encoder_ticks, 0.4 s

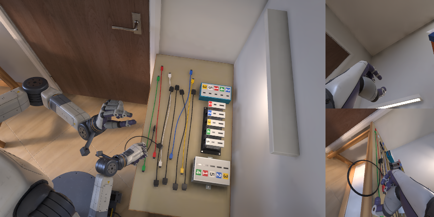R joints -19 19 -11 130 -27 -70 18, 413 -300 811, 17 -45 -88, 98 -3 21, 23, tips 16 21 107, 17 73 108, 6 43 74, -10 40 66, -22 40 59. L joints 65 -4 -82 99 -82 -51 142, 413 -276 1282, 35 -89 28, -7 -32 -94, 12, tips 15 -28 124, 15 -66 126, 6 -44 74, -10 -40 66, -22 -39 59. Torso joints 702. Base. Camera 207 -480 2000, 37 17 -91, 50 -86 4
1836,2259,1924,3532,1745,1250,2248,23,16,21,107,17,73,108,6,43,74,-10,40,66,-22,40,59,2792,2003,1117,3173,1112,1468,3666,12,15,-28,124,15,-66,126,6,-44,74,-10,-40,66,-22,-39,59,702,0,0,2048

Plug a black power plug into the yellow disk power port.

2089,2298,2015,3416,2034,1060,2121,23,16,21,107,17,74,108,6,43,74,-10,40,66,-21,40,59,2793,2003,1118,3174,1112,1468,3666,12,14,-28,124,15,-66,126,6,-44,73,-10,-40,66,-21,-39,59,701,0,0,2048
